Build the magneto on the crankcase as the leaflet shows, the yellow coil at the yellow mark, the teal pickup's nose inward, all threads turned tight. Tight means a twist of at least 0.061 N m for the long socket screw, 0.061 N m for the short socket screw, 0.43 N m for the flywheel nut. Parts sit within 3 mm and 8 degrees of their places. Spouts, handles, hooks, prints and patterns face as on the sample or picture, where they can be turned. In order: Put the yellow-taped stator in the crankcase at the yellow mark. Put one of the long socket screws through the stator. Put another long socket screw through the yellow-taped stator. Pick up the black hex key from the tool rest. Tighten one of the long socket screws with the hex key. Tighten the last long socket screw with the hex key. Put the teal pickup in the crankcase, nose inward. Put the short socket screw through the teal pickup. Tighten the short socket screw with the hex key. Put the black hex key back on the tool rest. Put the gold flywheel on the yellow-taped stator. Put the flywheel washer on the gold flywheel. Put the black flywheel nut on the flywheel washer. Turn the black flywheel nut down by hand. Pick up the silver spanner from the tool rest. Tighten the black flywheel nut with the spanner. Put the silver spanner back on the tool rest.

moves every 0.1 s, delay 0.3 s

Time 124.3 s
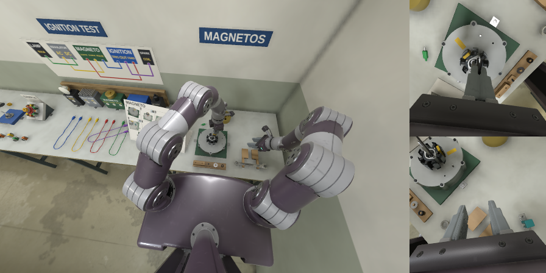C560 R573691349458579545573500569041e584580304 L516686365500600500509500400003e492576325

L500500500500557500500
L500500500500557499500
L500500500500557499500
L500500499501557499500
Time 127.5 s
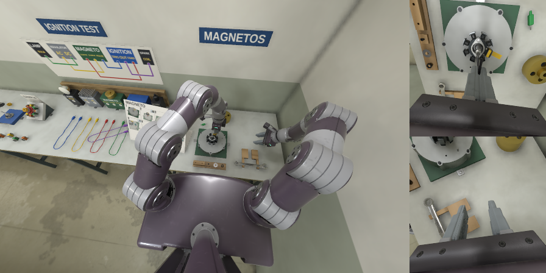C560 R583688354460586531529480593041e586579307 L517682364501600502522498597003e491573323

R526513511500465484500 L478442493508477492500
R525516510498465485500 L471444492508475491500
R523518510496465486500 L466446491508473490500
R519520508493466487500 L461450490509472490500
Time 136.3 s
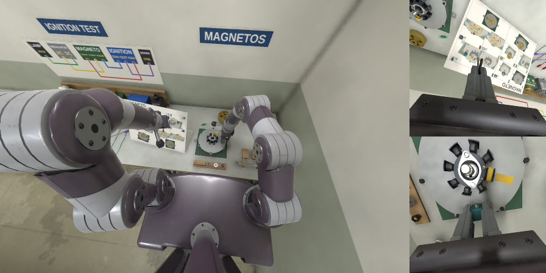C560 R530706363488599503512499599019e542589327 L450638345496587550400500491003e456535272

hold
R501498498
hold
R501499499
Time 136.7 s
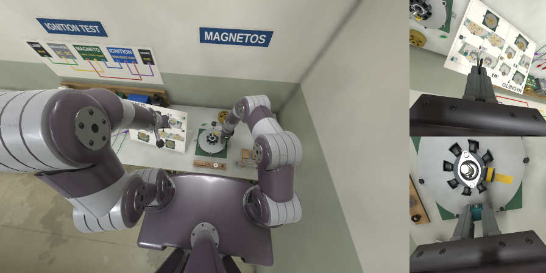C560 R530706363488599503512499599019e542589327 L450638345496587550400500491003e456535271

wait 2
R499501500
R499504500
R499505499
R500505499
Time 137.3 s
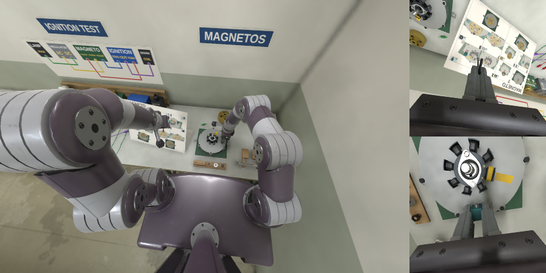C560 R530706363488599503512499599019e542589327 L450638345496587550400500491003e456535271

R500505500
R500504499
R500505499
hold
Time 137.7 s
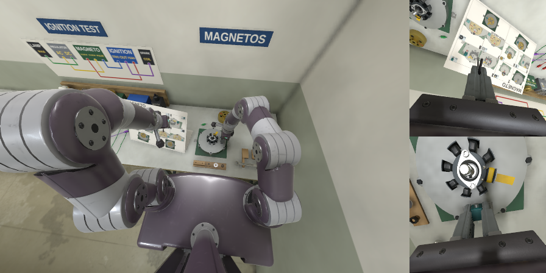C560 R530708363488599503512499599019e541591327 L450638345496587550400500491003e456535271

hold
R500501499
R500497499
R500494499
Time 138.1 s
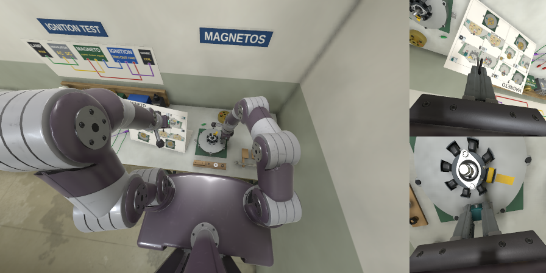C560 R530708364488599504512498599019e541591328 L450638345496587550400500491003e456535272

R501491499
R501492498
R500496498
hold
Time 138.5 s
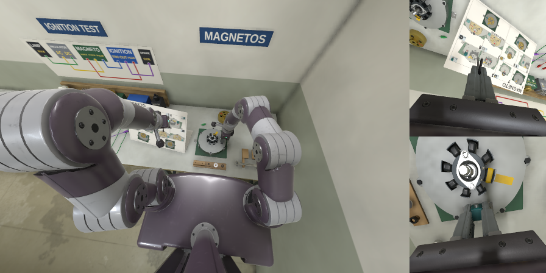C560 R530706363488599503512499599019e541589326 L450638345496587550400500491003e456535271

hold
hold
hold
R501501498
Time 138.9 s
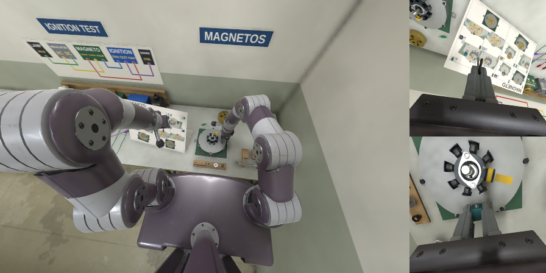C560 R530706363488599503512499599019e541589327 L450638345496587550400500491003e456535271

R501504498500500501500
R501506499
R501505499
R500505500500500500500
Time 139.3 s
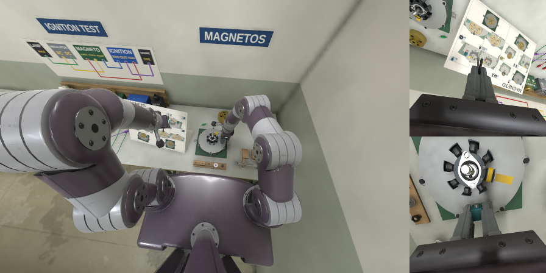C560 R530706363488599503512499599019e542590327 L450638345496587550400500491003e456535271

R500505499
hold
hold
hold
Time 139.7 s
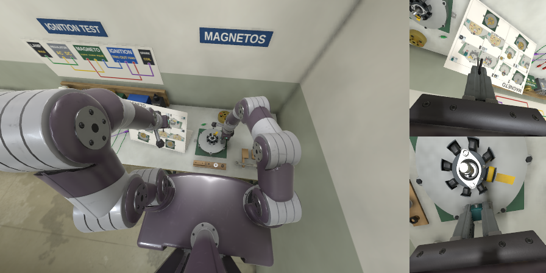C560 R530708364488599503512498599019e542591328 L450638345496587550400500491003e456535272

R500501499
R500498499
R500494499
R500491499
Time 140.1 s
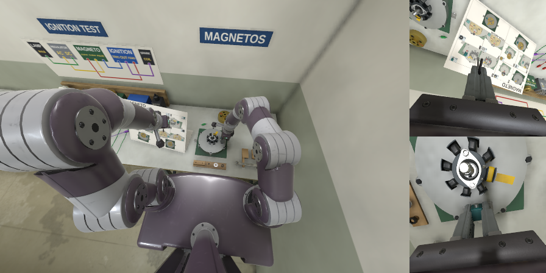C560 R530708364488599503512498599019e542591328 L450638345496587550400500491003e456535272

R500492498
hold
hold
hold
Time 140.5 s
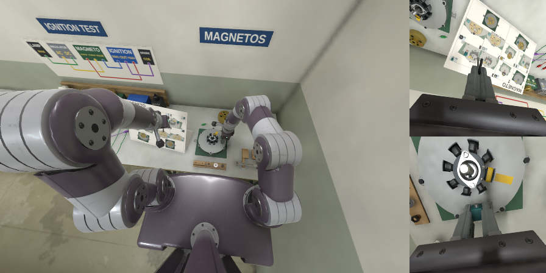C560 R530705363487599502512499599019e542589326 L450638345496587550400500491003e456535271

hold
hold
R501501499
R501504499500500499500
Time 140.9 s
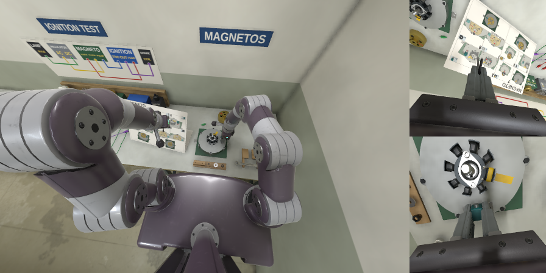C560 R530706363487599502512499599019e542589326 L450638345496587550400500491003e456535271

R500506499
R500506500
R500505500
R500505499
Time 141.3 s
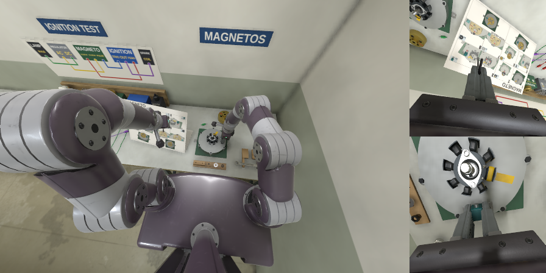C560 R530707363488599502512499599019e542590327 L450638345496587550400500491003e456535271

hold
hold
hold
R500502498
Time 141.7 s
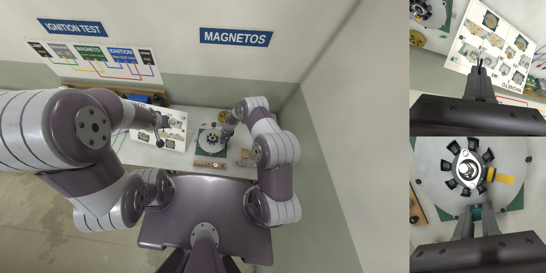C560 R530708364488599503512498599019e542591328 L450638345496587550400500491003e456535272

R500498498
R500494498
R500491499
R500492499
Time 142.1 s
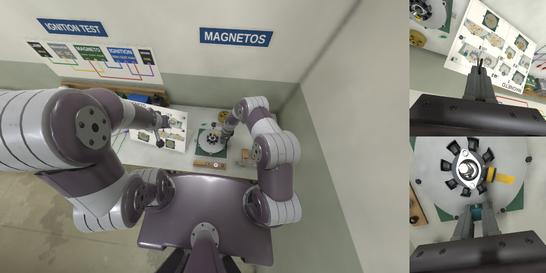C560 R530708363488599503512499599019e541591327 L450638345496587550400500491003e456535272

hold
hold
hold
R501502499500499500500
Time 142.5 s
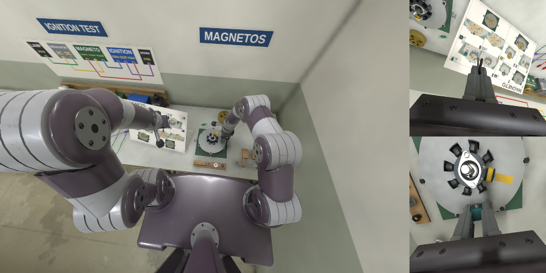C560 R530705363488599502512499599019e542589327 L450638345496587550400500491003e456535271

R501504498
R501505498
R500505499501500501500
R500506499
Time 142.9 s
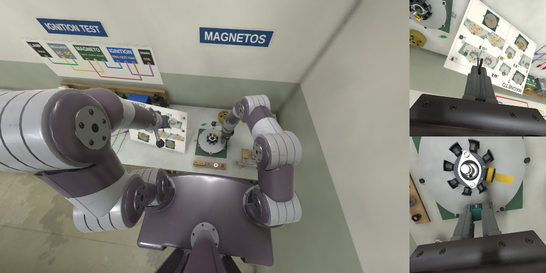C560 R530706363488599502511499599019e542589327 L450638345496587550400500491003e456535271

R500505499
R501505499
hold
hold
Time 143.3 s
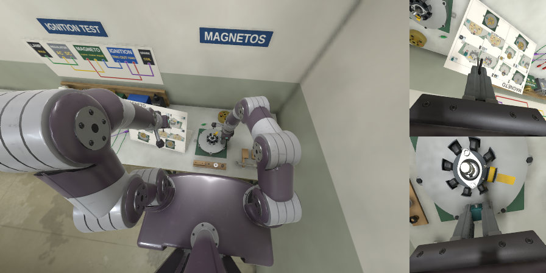C560 R530708364487599504511498599019e542591328 L450638345496587550400500491003e456535272

R501502499
R500498498
R500494499
R500491499
R501493499
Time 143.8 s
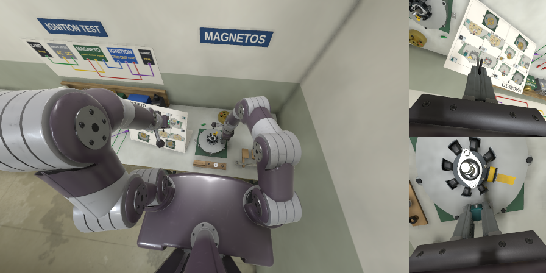C560 R530708363487599503511498599019e542591327 L450638345496587550400500491003e456535272

R501496498
hold
hold
R499502499
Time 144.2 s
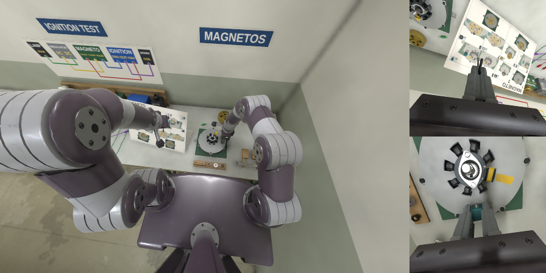C560 R530706363487599503511499599019e542589327 L450638345496587550400500491003e456535271

R498504499
R499505499
R500505499
R500505499
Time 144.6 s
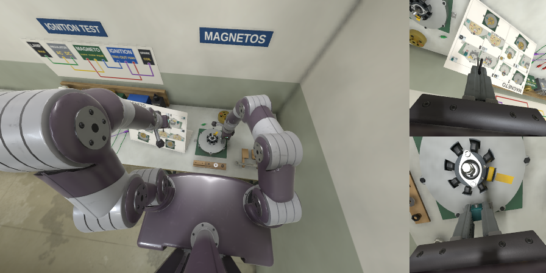C560 R530706363487599502511499599019e542589327 L450638345496587550400500491003e456535271

R500505499
hold
R500505499499500500500
hold
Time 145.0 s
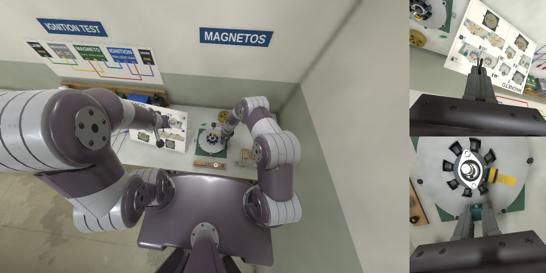C560 R530708363488599503511498599019e541591327 L450638345496587550400500491003e456535272

hold
R500501499
R500497499
R500493499
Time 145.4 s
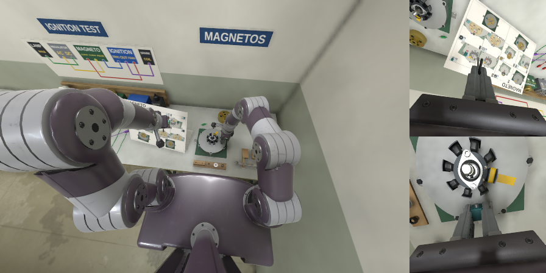C560 R530708364488599503511498599019e542591328 L450638345496587550400500491003e456535272

R500490499
hold
hold
hold
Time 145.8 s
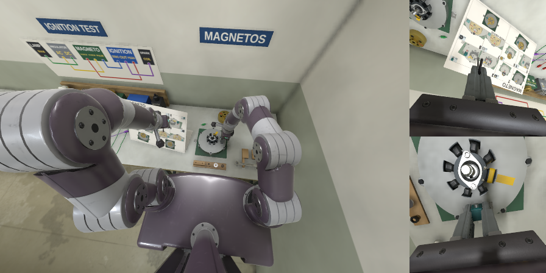C560 R529706363488599502511499599019e541589326 L450638345496587550400500491003e456535271

hold
hold
hold
R502501499500501500500
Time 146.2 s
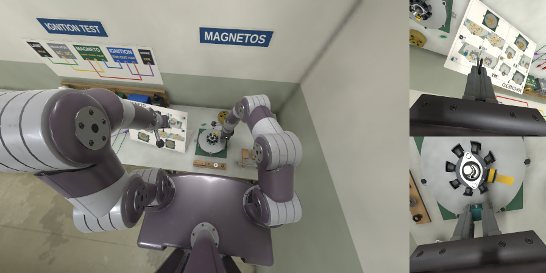C560 R529706363488599502511499599019e541589327 L450638345496587550400500491003e456535271

R503503499
R503505499
R501506499
R501506500
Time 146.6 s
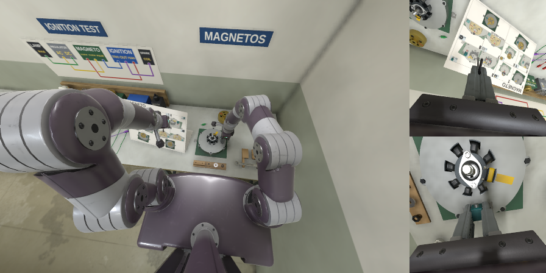C560 R530706363488599502512499599019e542589327 L450638345496587550400500491003e456535271

R500505500
R500503499
hold
hold
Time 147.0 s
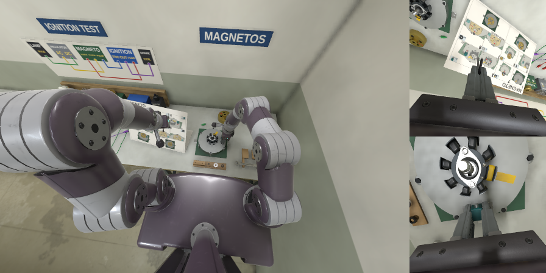C560 R530709363488599502512499599019e542592327 L450638345496587550400500491003e456535271

hold
R500499499500500500511
hold
hold
hold
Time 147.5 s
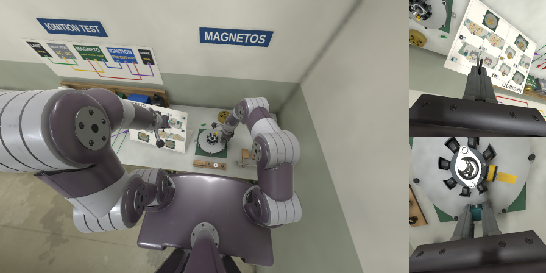C560 R530709363488599502512499599027e542592328 L450638345496587550400500491003e456535271

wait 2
R501493499500499500500
R501486498501497500500
R499477495502491498500
R496472489502484497500
R491473482502474495500
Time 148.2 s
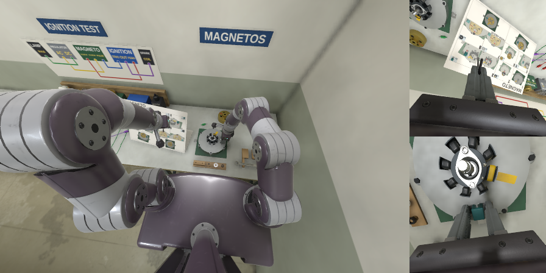C560 R530708363488599502511499599030e542590327 L450638345496587550400500491003e456535271

R487479475502467494490
R484487470501463494500
R482493467500462494500
R480499463499462495500
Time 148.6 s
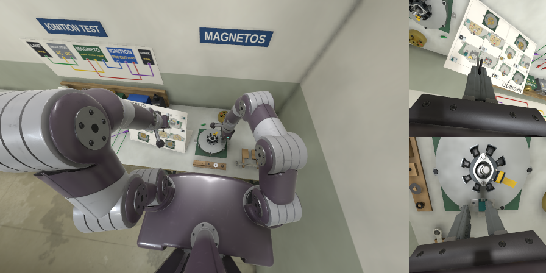C560 R528698358492600503482496598029e538579321 L450638345496587550400500491003e456535271

R478503459499462497500
R476508456498462499500
R476513455499463500500
R478521458499465500500
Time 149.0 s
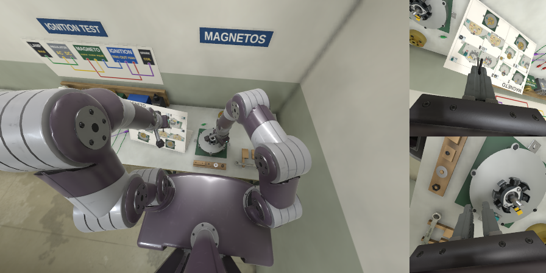C560 R520696344499600501434499575020e529575315 L450638345496587550400500491003e456535272

R481526464499468500500
R486525476499476500500
R492519486500484501500
R497511493500492501500
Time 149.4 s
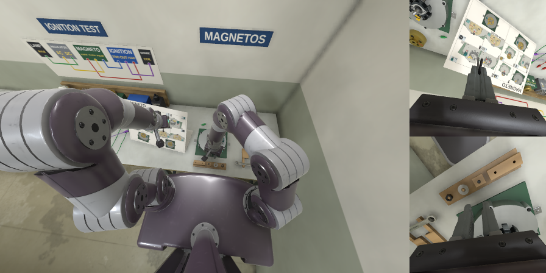C560 R510702327501600500405500531020e518579310 L450638345496587550400500491003e456535272

hold
R501500499
hold
hold
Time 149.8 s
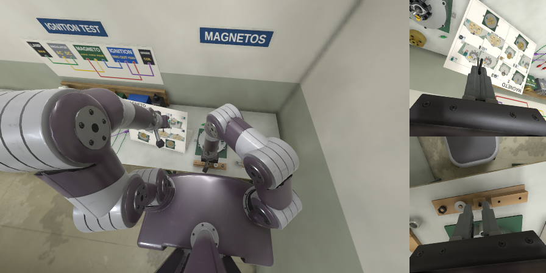C560 R507709321500600500401500511020e515584310 L450638345496587550400500491003e457535272

hold
hold
hold
R500500500
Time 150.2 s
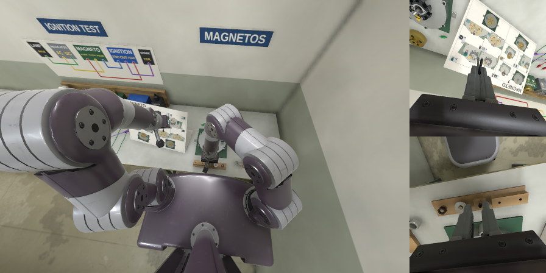C560 R507709321500600500401500511020e515584310 L450638345496587550400500491003e457535272

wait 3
R500503499
R499508499
R499513499
R499515498
R499512499
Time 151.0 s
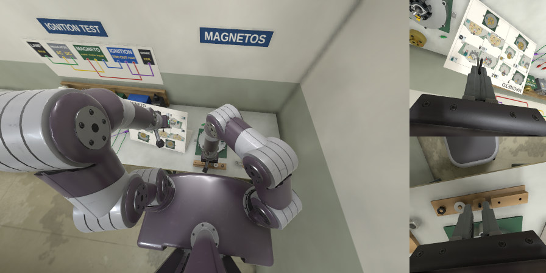C560 R507711322500600500401500512020e514586310 L450638345496587550400500491003e456535272

R500507499
hold
hold
hold
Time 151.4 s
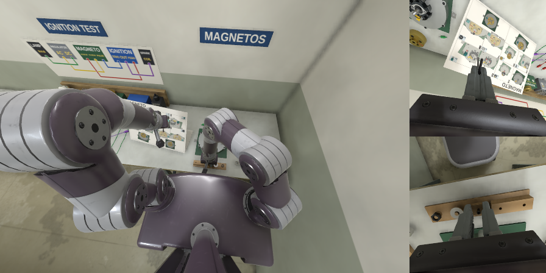C560 R506716321500600500401500512020e513591311 L450638345496587550400500491003e457535272

R501499499500500500480
hold
hold
R500500500
R500498500
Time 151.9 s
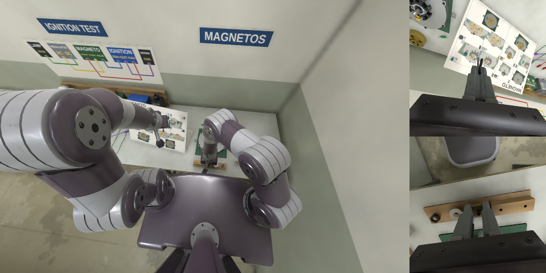C560 R506716321500600500401500512008e513591311 L450638345496587550400500491003e457535272

R500495500
R502488501
R504478504500498500500
R510470513500495500500
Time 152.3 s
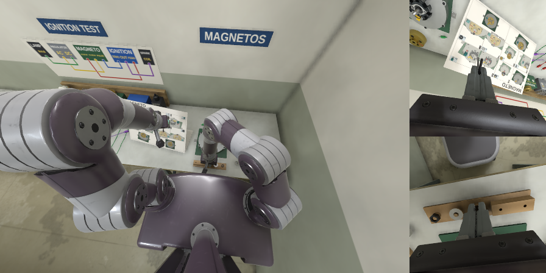C560 R506716321500600500401500512006e513590311 L450638345496587550400500491003e457535272

R517467522500492500500
R523470531500491500500
R527478537499491500500
R530487543500490500500
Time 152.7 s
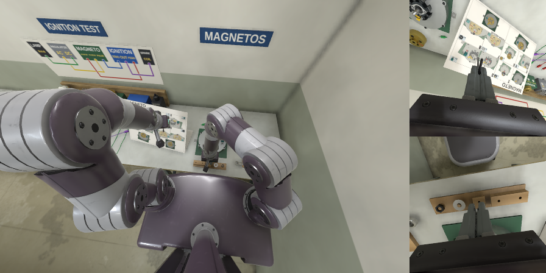C560 R509706325500600500400500507006e519580312 L450638345496587550400500491003e457535272

R532494546500489499500
R532502544500489499500
R528510539501490499500
R521514528501492500500
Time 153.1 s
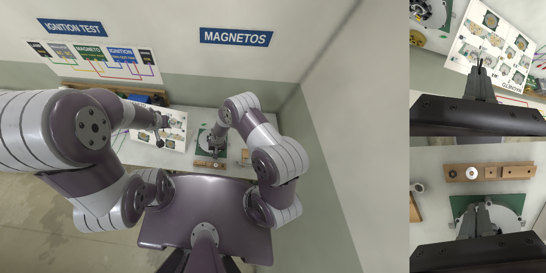C560 R520698341499600500400499493006e530577318 L450638345496587550400500491003e456535272

R512513516501495500500
R505509506
R502504501
hold
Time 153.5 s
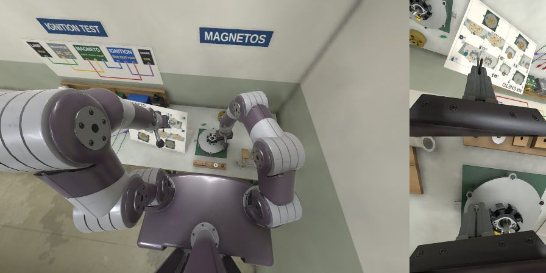C560 R529702354500600499402500481006e536583323 L450638345496587550400500491003e456535271

hold
hold
R500503499
R500506498
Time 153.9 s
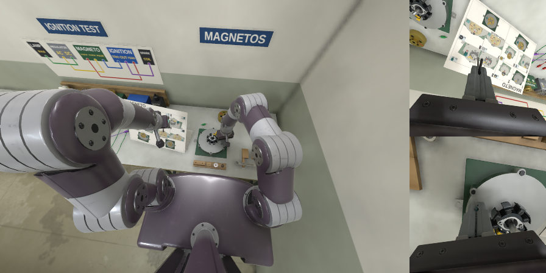C560 R531704356500600500402500479006e537585325 L450638345496587550400500491003e456535271

R501506498
R501505499
R500507499
R500508499
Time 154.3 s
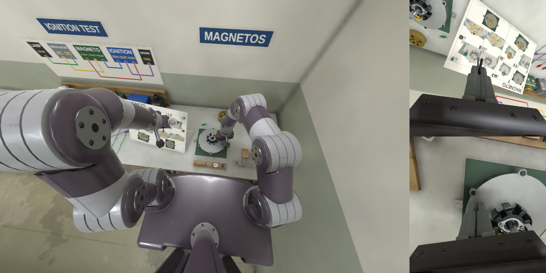C560 R530706356500600500402500479006e537587325 L450638345496587550400500491003e456535271

R500507499
R501505498
R500502499
hold
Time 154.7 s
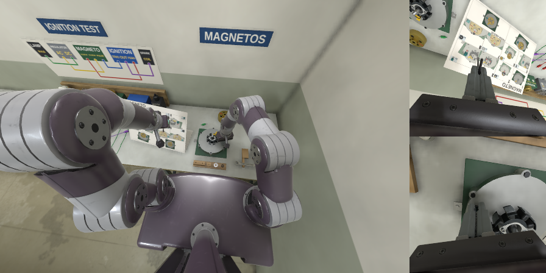C560 R531709356500600500402500479006e537590326 L450638345496587550400500491003e456535271

hold
hold
R500501499500510500500
R499501499500522500500
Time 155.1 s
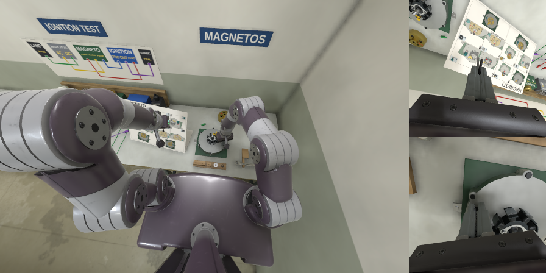C560 R530710356500600500402500479006e537590326 L450638345496587550400500491003e456535272

R498501499500533500500
R497501499500538500500
R498501500500534500500
R498501500500526500500
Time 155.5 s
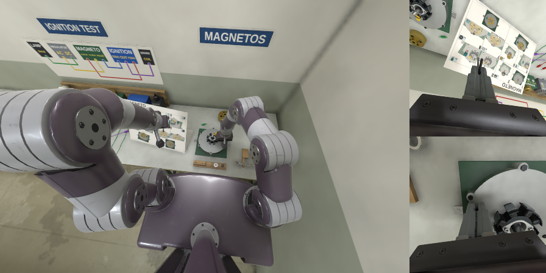C560 R530710356500600500400500506006e537590326 L450638345496587550400500491003e456535272

R499501499500515500500
hold
R500501499
hold
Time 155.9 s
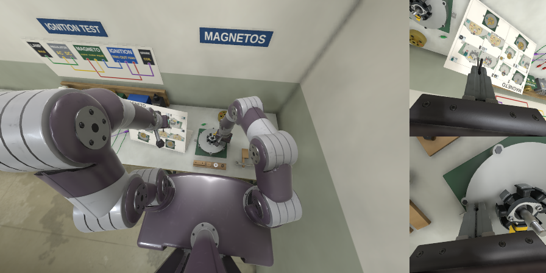C560 R529710356500600500410500543006e536590326 L450638345496587550400500491003e456535272

R500501499500500500510
R500501499500500500508
hold
hold
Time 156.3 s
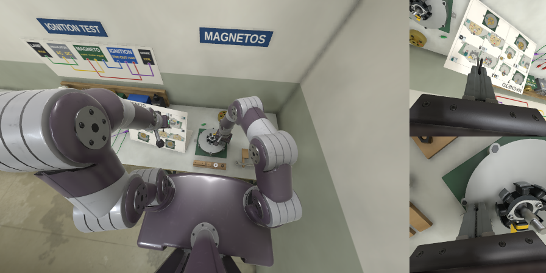C560 R529710356500600500410500544016e536591326 L450638345496587550400500491003e456535272

hold
hold
hold
R500495499 L505499507501497498500
R501489499500502501500 L512499515500493494500
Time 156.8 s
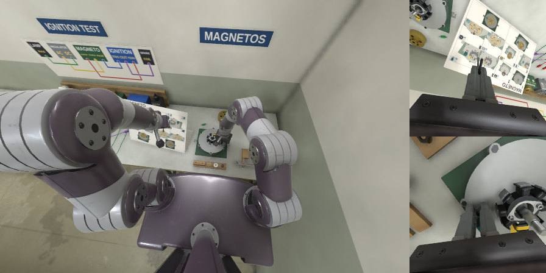C560 R529710356500600500410500543014e536591326 L450638345496587550400500491003e456535271

R504480499499508503500 L525503522498487489500
R508473498498515505500 L539510522495483485500
R515471497496524509500 L552518512490480484500
R523473495495532512526 L559525499485479484500
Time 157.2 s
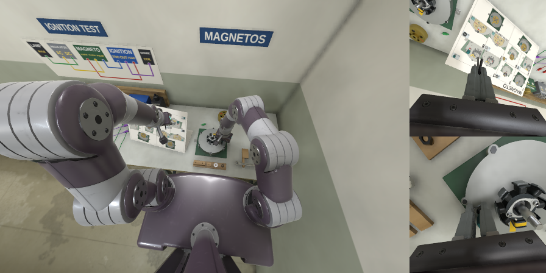C560 R530706356498600500412499548014e537587325 L454638351499587548402509481003e457534278

R529478494495537514500 L561530491483477486500
R532483493495539514500 L560533491483476488500
R533488493496539514500 L559534497484475491500
R533490494497539514500 L557535503485474493500
